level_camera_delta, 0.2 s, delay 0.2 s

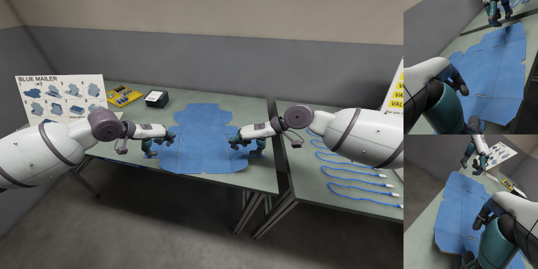R 180 514 421, -13 99 3, -95 -13 28, 28, tips 23 23 136, 25 90 135, 8 54 93. L -172 511 430, 10 99 9, -78 13 -61, 27, tips 26 -24 137, 25 -89 135, 8 -54 93. Base. Camera 582, 0 70 71, 100 0 0

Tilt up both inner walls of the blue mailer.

R559503564500525501497t501503497i500500500m499500500 L443503558500503499498t498498497i500500500m500499500 B500500500
